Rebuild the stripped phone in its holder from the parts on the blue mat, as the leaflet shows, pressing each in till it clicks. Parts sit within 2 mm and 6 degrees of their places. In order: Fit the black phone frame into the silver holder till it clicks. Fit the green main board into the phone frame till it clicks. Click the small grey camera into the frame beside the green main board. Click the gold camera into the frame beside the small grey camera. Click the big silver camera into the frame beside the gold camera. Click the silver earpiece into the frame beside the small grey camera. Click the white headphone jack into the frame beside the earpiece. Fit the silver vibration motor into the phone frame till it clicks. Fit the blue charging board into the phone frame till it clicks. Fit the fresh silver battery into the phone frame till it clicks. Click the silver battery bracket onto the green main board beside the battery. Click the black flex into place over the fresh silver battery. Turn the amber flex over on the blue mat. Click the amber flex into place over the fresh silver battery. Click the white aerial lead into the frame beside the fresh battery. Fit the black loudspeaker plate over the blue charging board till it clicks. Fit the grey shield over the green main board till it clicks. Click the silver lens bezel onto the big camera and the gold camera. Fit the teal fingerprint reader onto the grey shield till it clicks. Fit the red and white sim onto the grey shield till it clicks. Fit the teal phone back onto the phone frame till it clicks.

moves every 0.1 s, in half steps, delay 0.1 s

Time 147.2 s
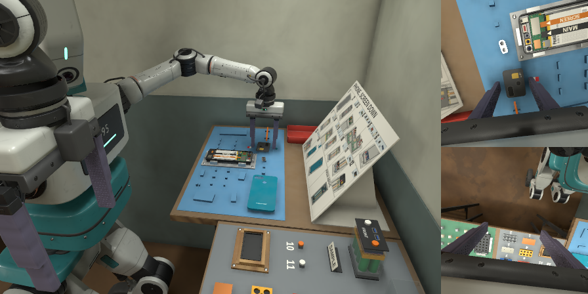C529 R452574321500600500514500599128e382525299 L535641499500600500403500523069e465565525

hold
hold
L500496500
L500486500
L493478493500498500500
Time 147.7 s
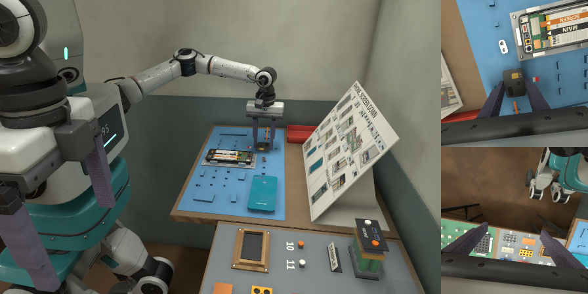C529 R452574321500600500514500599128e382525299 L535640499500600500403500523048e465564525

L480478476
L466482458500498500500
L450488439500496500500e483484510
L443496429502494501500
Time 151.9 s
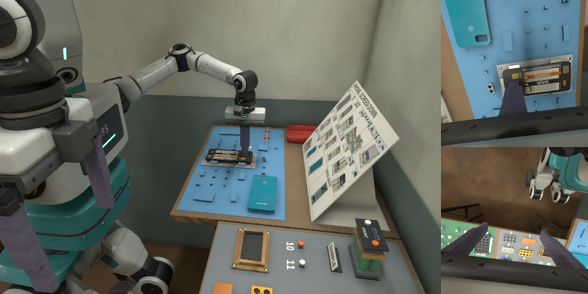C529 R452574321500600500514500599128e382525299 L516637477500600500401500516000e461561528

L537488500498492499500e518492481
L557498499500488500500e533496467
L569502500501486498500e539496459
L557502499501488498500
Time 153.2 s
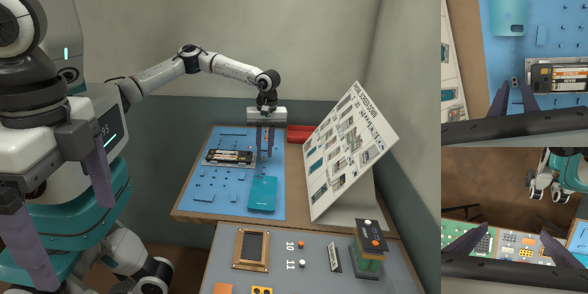C529 R452574321500600500514500599128e382525299 L533637477499600500400499505026e470560517

L500522500
L500514500
hold
L500502500
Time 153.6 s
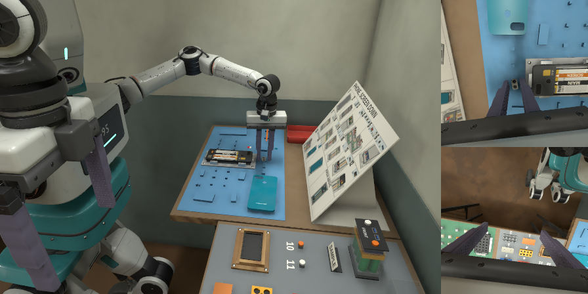C529 R452574321500600500514500599128e382525299 L533641477500600500400500505026e471561517

L500500500500502500486
hold
L500500500
hold
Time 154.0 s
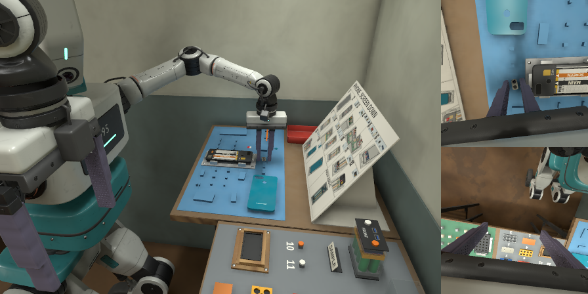C529 R452574321500600500514500599128e382525299 L533641477499600500400499506026e471562517

hold
L497500500500500500500
L497498500
L497486500
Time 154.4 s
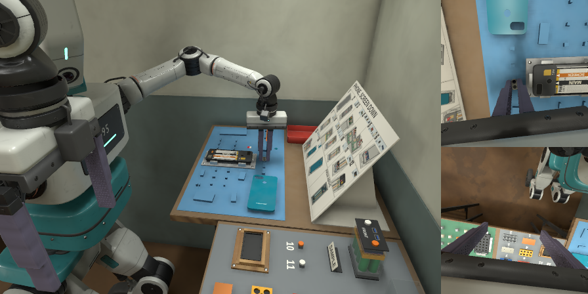C529 R452574321500600500514500599128e382525299 L533641477500600500400500506014e471562517

L494472501
L485474504500502500500
L471484509500506500500
L456494513500512500500
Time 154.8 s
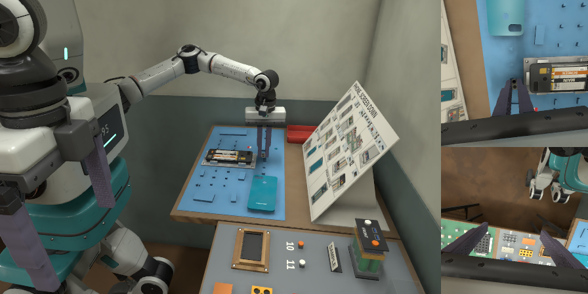C529 R452574321500600500514500599128e382525299 L531636477500600500400500507014e469560519

L447498516500514500500
L455500514500510500500
L470500508500508503500
L486500502500504503500
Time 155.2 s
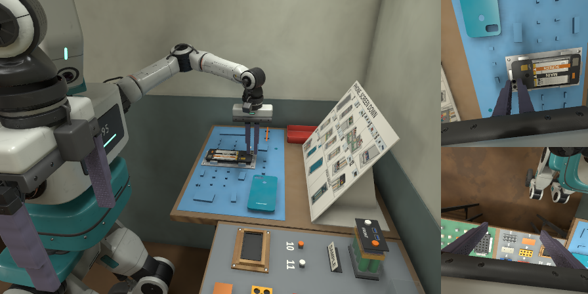C529 R452574322500600500514500599128e382525299 L521636480501600500401501515014e462561527

L497500500
hold
hold
L500504500
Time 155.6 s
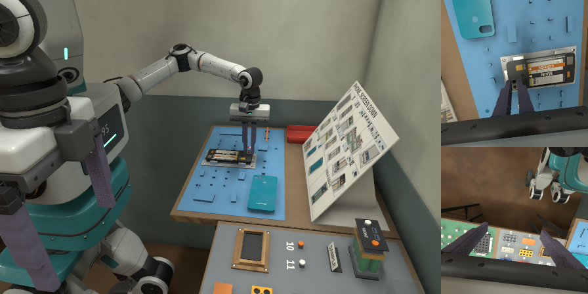C529 R452574321500600500514500599128e382525299 L520636481500600500401500517014e461561527

L499508502500500500505
hold
hold
hold
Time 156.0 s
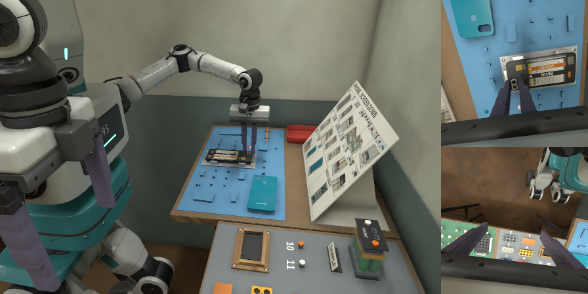C529 R452574322500600500514500599128e382525299 L520637481500600500401500517019e461561528

hold
L502496501e498492499
L500492503500500500482
L499492502
L500496500
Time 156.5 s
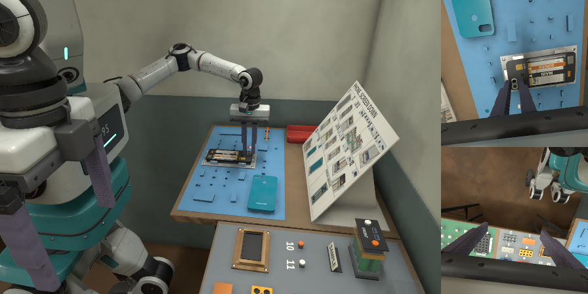C529 R452574321500600500514500599128e382525299 L520636481500600500401500517019e461560527

hold
hold
hold
L500502500
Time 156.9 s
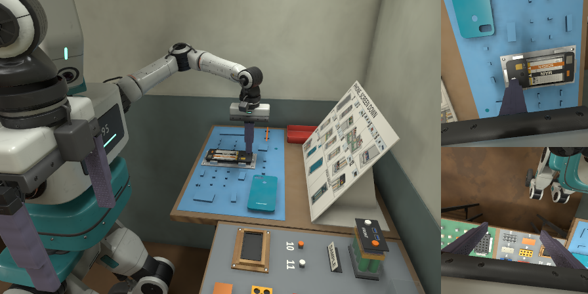C529 R452574321500600500514500599128e382525299 L520635481500600500401500517000e461560527

L500506500
L500510500
L500510500
L500510500
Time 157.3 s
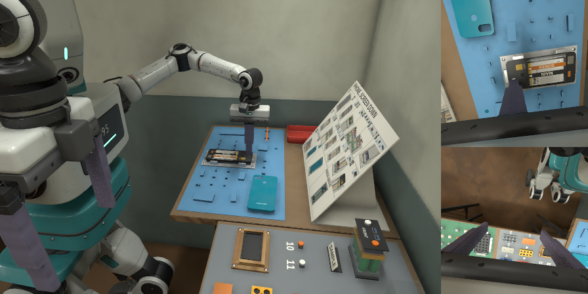C529 R452574321500600500514500599128e382525299 L520636481500600500401500517000e461561527

L500510500
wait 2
L500500500
L502490501500502500516
L511488508500514500500
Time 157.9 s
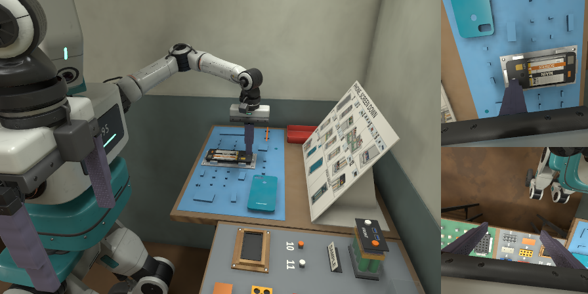C529 R452574321500600500514500599128e382525299 L520636481500600500401500517000e461561527

L524492515500530500500
L540498524500550500500
L552500530500566500500
L555500533500572500500e524502478
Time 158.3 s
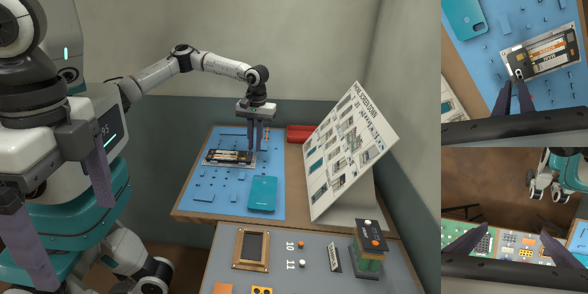C529 R452574321500600500514500599128e382525299 L527635485500600500410500545016e463561526

L556504535500574500500
L557508534501574498500
L557514534501572498500
L554514531501570498500
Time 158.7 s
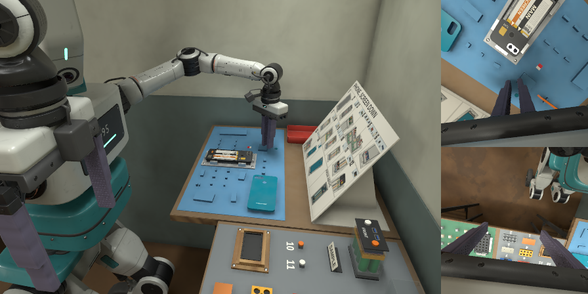C529 R452574322500600500514500599128e382525299 L539636492499600500448500585016e469563520

L548516529501564498500
L538512522501548498500
L524510515501530498500
L511504508501514498500
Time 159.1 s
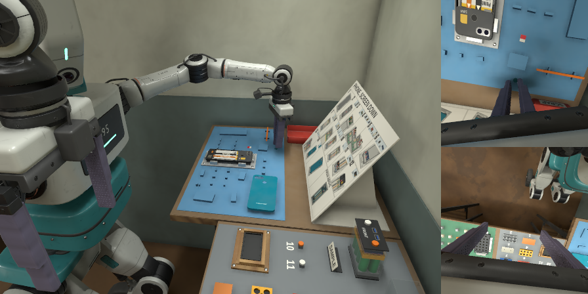C529 R452574321500600500514500599128e382525299 L549639498499600500487500599016e475567513

L503500502
L500500500500502500500
L500500500
hold
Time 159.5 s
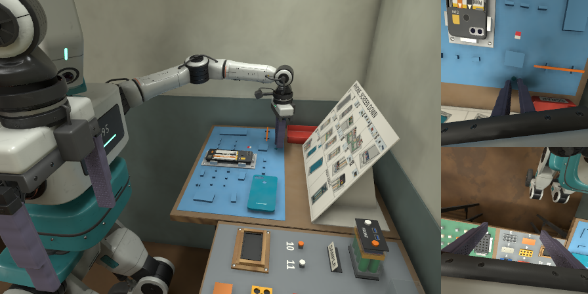C529 R452574321500600500514500599128e382525299 L550639499500600500491500600016e476568512

hold
L491502499
L484504498
L487508501
L496512499
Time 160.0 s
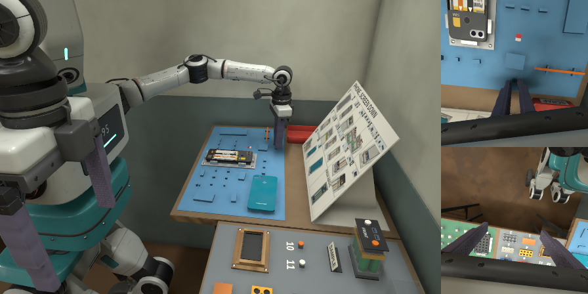C529 R452574321500600500514500599128e382525299 L548640498500600500491500600016e475568514

L498514499
L500510497
L500506493
L502502484
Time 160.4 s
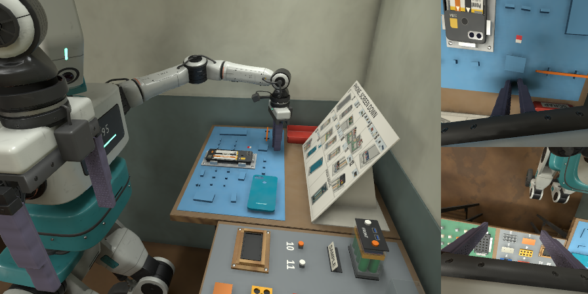C529 R452574321500600500514500599128e382525299 L547642498500600500491500600016e474569515

L505502469500500500500
L505502459500494500500e510490483
L505502462498468499500
L504502471500440500500
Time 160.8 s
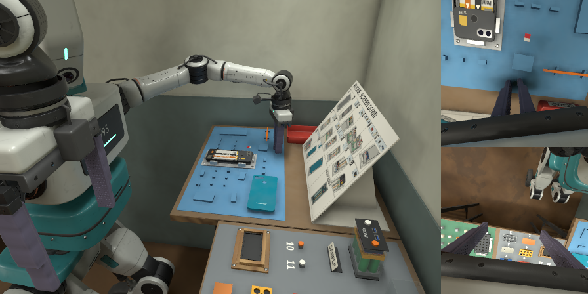C529 R452574322500600500514500599128e382525299 L548642493500600500489500599016e476568513

L504502481500426500500
L506502485500424500500
L508502489498424499500
L510502490498424499500
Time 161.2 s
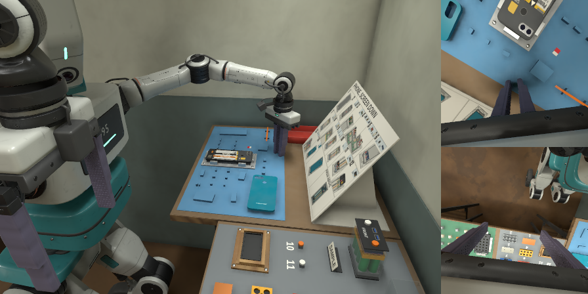C529 R452574321500600500514500599128e382525299 L548642488500600500442499581016e477567510

L512502494500422500500
L512502494500422500500
L515502496500438500500
L518502496500460500500
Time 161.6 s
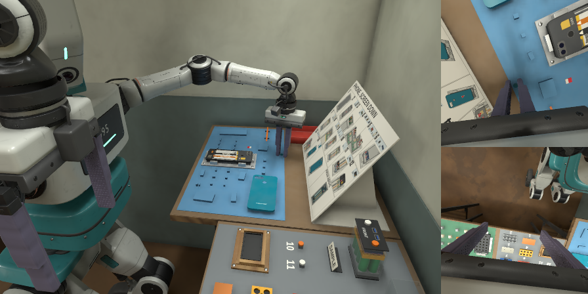C529 R452574321500600500514500599128e382525299 L551642486500600500406500535016e479567507

L515502496500480500500
L510500500
L504494501
L500488500501498498514
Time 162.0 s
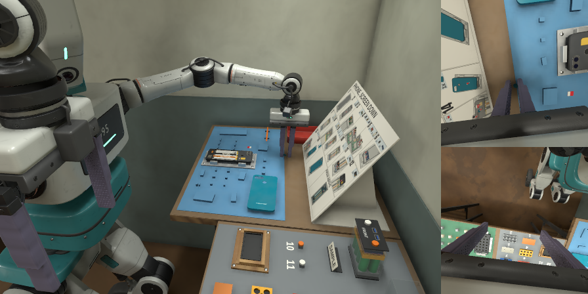C529 R452574321500600500514500599128e382525299 L554642485499600500401499516016e481568502

L500488500501486498500e497486500
L500494500500472500500e501490496
L503498500500452500500
L503498500500436500500
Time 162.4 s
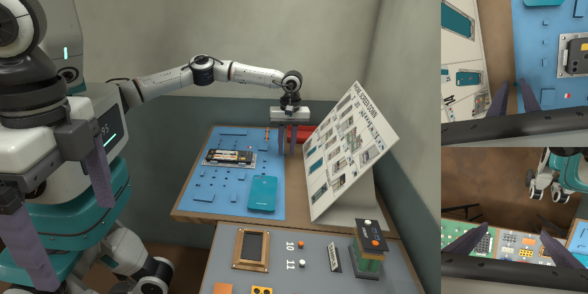C529 R452574321500600500514500599128e382525299 L554640485500600500400500505030e481566502

L503498500498430499500
L503498500500428500500
L504498501500428500500
L506500499500428500500
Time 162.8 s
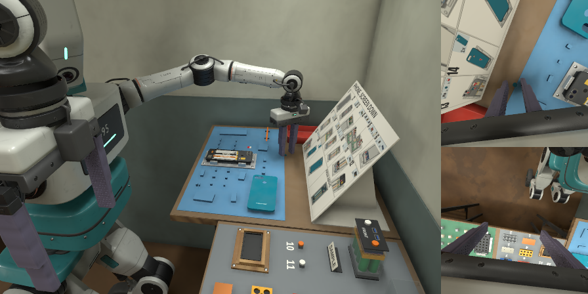C529 R452574322500600500514500599128e382525299 L555640485500600500414500449030e482566501

L503500500500428500500
L503500500500428500500
L503498500501432498500
L503500500500440500500e500492493
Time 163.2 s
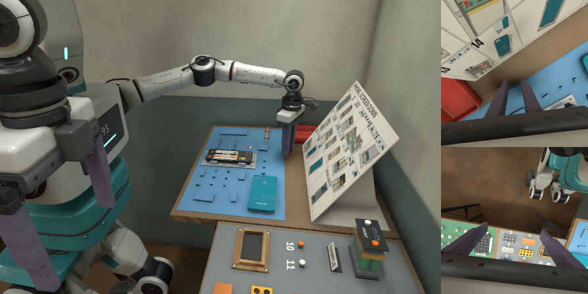C529 R452574321500600500514500599128e382525299 L555640485500600500448500415030e482566500

L503500500500454500500
L503500500500470500500
L500500500500486500500
L499500502500496500500
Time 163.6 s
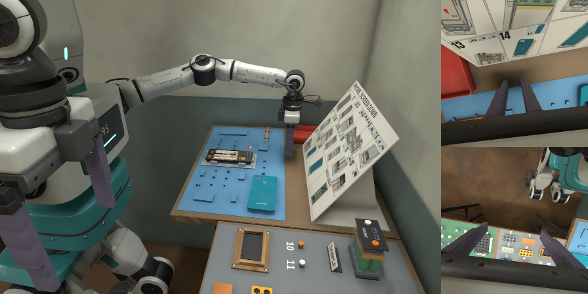C529 R452574321500600500514500599128e382525299 L556640484500600500481500402030e482565498

hold
L500500500
L500502500
L504508505
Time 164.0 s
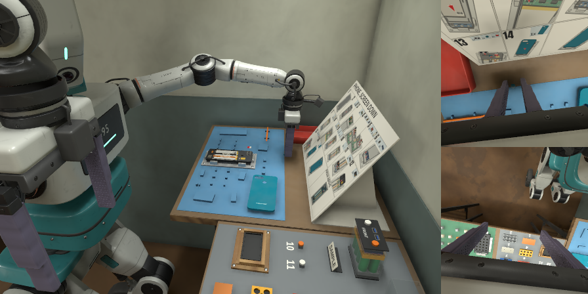C529 R452574321500600500514500599128e382525299 L556640485500600500483500401030e482565499

L506514509
L503514507
L502510501
L499506502
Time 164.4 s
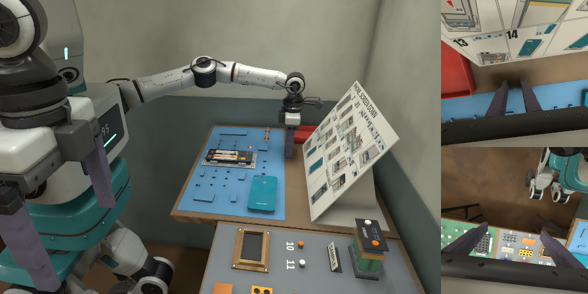C529 R452574321500600500514500599128e382525299 L556643486500600500483500401030e483567498

L497502500
hold
L497500500
hold
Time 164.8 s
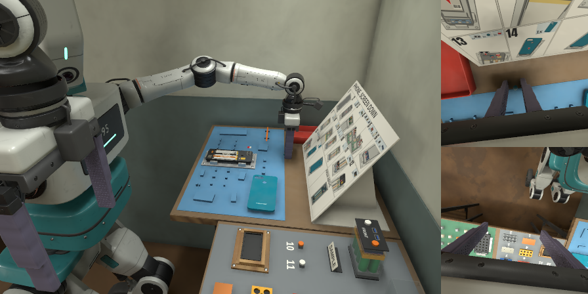C529 R452574321500600500514500599128e382525299 L556643486500600500483500401030e482566499

L500500500500500500497
hold
hold
hold
L500500500500500500497
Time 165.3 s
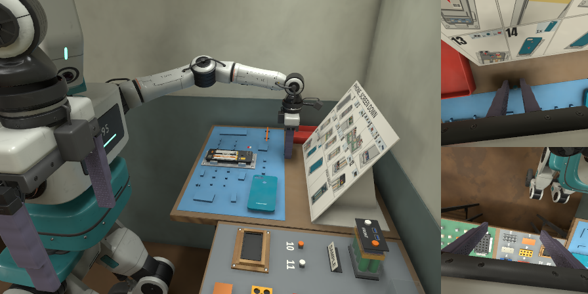C529 R452574321500600500514500599128e382525299 L556643486500600500483500401027e482566499

hold
L500500500500500500497
hold
L500500500500500500497
